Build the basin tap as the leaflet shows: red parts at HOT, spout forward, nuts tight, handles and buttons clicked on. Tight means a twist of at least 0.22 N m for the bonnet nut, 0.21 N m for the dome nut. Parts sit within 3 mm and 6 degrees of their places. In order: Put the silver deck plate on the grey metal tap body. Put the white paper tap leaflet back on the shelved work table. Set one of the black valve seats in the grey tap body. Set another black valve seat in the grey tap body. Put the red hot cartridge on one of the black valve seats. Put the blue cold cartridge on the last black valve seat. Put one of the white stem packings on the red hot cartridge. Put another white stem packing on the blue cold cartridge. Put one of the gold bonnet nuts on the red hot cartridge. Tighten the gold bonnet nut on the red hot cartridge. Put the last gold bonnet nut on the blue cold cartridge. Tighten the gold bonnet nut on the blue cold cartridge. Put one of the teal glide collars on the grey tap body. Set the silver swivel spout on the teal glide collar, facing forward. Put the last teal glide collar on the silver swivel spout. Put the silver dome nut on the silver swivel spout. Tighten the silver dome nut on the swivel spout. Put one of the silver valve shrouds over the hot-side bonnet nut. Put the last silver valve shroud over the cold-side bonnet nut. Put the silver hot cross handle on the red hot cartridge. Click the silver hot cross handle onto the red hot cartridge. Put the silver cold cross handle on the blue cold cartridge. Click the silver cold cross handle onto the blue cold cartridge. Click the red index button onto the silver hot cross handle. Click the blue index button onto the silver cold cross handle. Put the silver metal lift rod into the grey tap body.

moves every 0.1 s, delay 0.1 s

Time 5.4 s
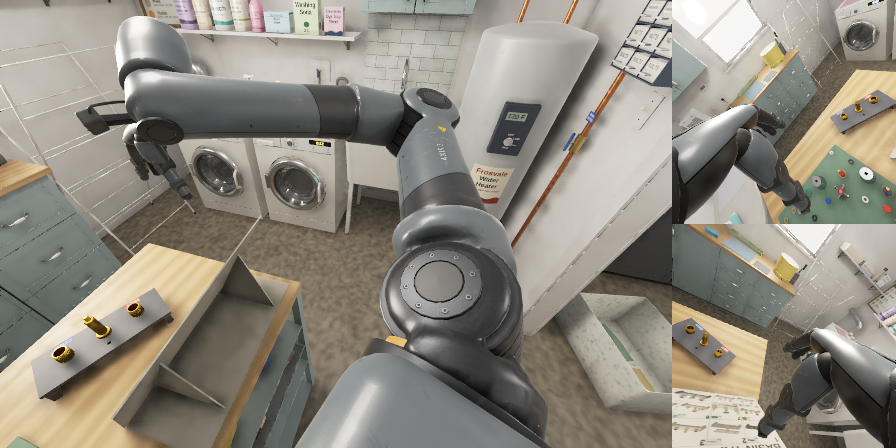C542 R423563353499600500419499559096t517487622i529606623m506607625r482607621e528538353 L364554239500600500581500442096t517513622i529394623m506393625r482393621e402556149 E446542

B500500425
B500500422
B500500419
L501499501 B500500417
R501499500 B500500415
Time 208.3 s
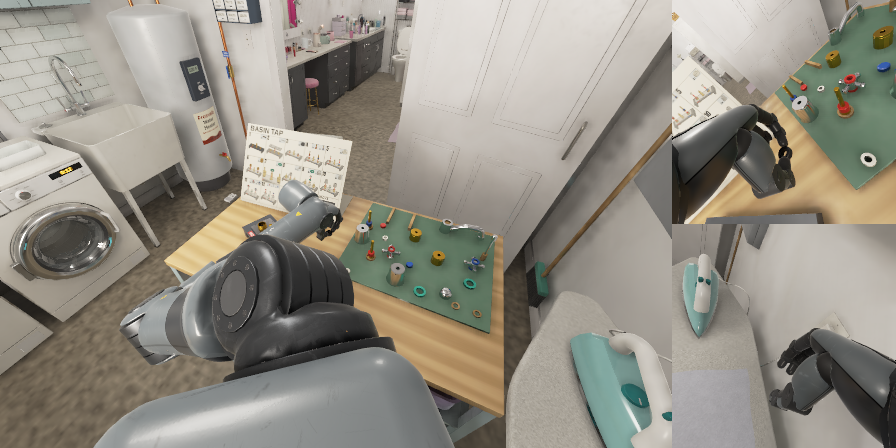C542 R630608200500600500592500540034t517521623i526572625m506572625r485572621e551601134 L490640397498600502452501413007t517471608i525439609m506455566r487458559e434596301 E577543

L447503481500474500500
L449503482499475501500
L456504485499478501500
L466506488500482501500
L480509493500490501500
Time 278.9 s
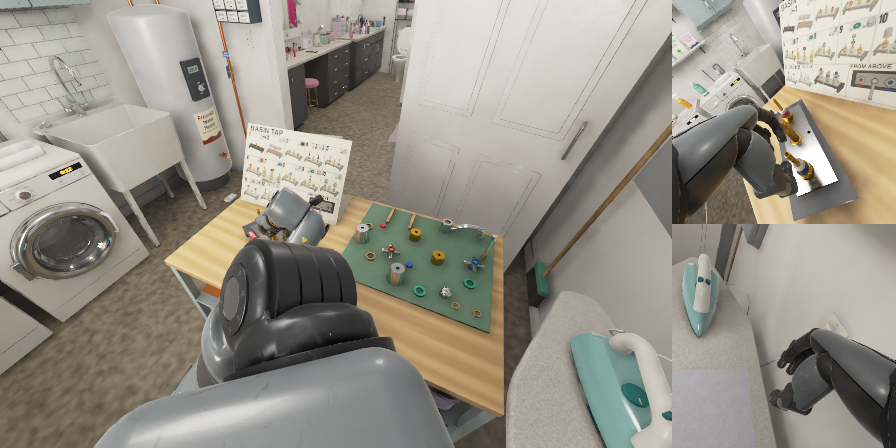C542 R630608200500600500592500540034t517521623i526572625m506572625r485572621e551601134 L458629387503599512572506431017t517477607i526431609m506456575r487460566e451613282 E577543

L500491500
hold
hold
hold
Lt500501503i500497504m500500503
Lt499510512i501486513m500497520
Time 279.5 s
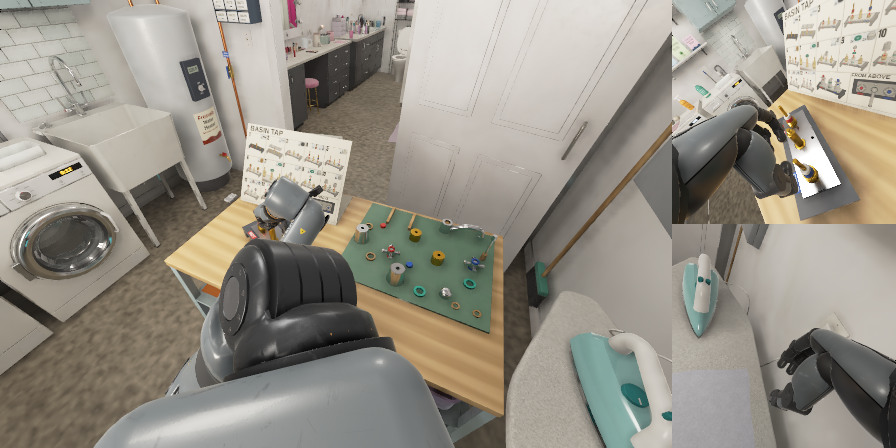C542 R630608200500600500592500540034t517521623i526572625m506572625r485572621e551601134 L458624387503599512572506431017t517477607i526431609m506456575r487460566e450613284 E577543

Lt499523516i502472515m500476541
Lt500530512i503469509m500453544
Lt501526504i502480502m500441529
Lm500464511
Lt500507498i500496499m500478501
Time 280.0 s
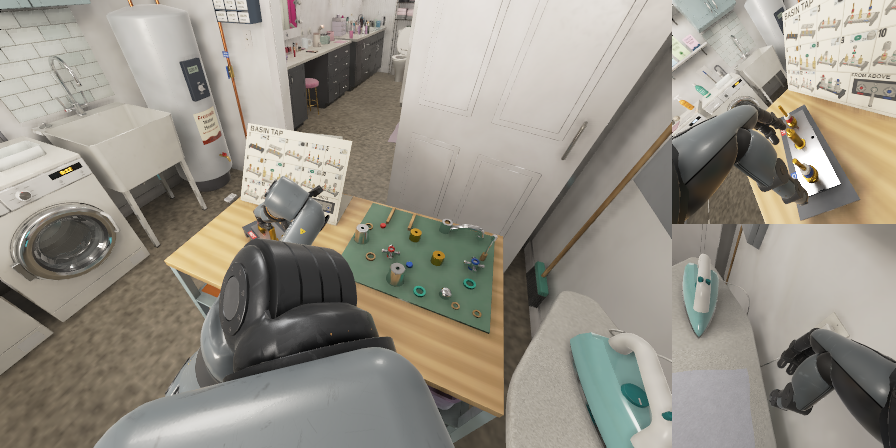C542 R630608200500600500592500540034t517521623i526572625m506572625r485572621e551601134 L458625387503599512572506431090t517508623i529397624m506406625r487460566e450613284 E577543

hold
hold
hold
hold
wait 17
L500494500t500493502i500502501m500501500
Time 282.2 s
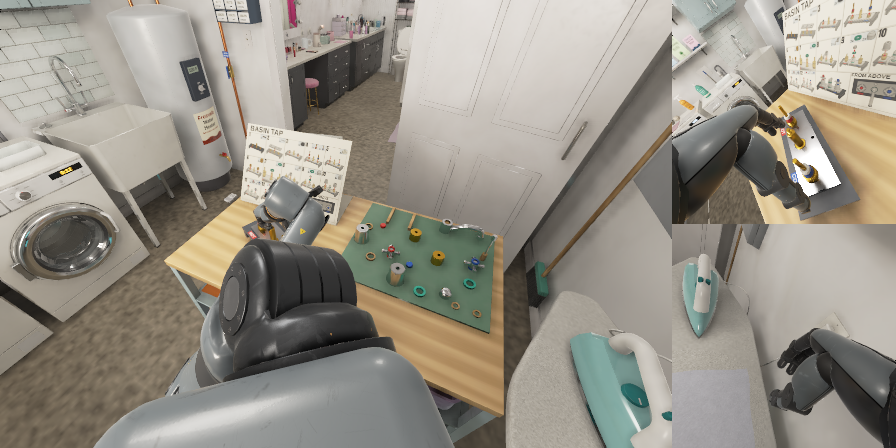C542 R630608200500600500592500540034t517521623i526572625m506572625r485572621e551601134 L458625387503599512572506431096t517513622i529393623m506393625r487460566e450613284 E577543

L500486501t500486502i499507502m500507500
L502474503t500482502i499511502m500511500
L505465506500501500500i499511501m500511500
L517467515499502500500t500490500i499510500m500511500e498495537
L529475525499503501500t500489499i499509499m500511499
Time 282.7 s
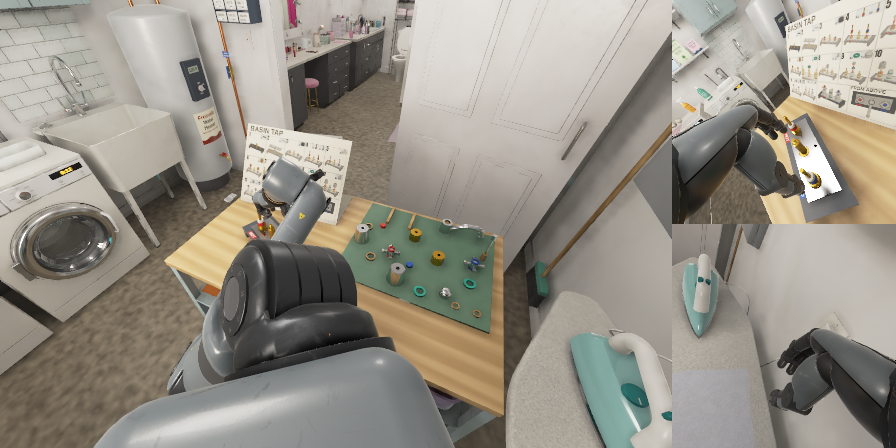C542 R630608201500600500592500540034t517521623i526572625m506572625r485572621e551601134 L460613389503599512571506430073t517495624i528406625m506405625r487460566e449612290 E577543

L538490533499504501500t500493500i499509500m500512500
L544503537499505501500t500494500i499510500m500512500
L545509536500505501500i500499500m500500501e519496538
L546509535500505501500t500493500i500500499m500499500r500500498e520494535
L547509534500506501500t500499500i500503500m500502500r500500501e524493534
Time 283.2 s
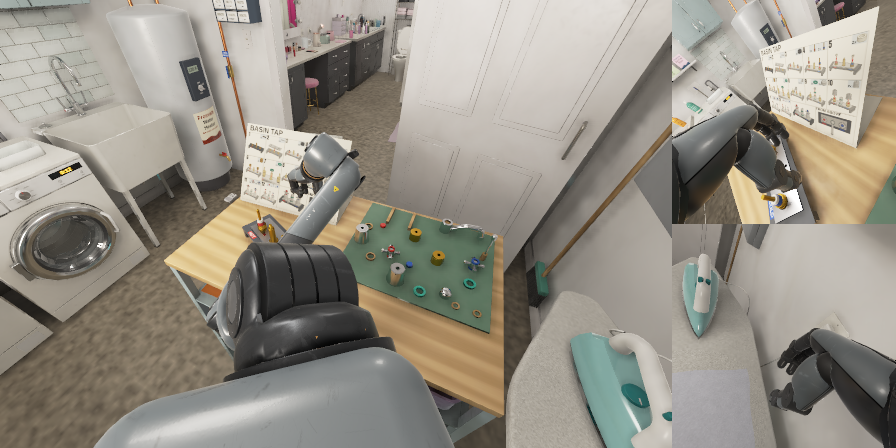C542 R630608200500600500592500540034t517521623i526572625m506572625r485572621e550601134 L482611407502600510566506425053t517486624i527416625m506417625r487460566e455609314 E577543

L548510532500506501500i500504500r500500501e526493531
L549512530500506500500i499505500e528493528
L551512528500506500500t500498500i500501500m500501500r500500499e530493526
L553512524500506500500t500501500i500502500m500501500r500500499e532492523
L555512519500506500500r500501500e534492520
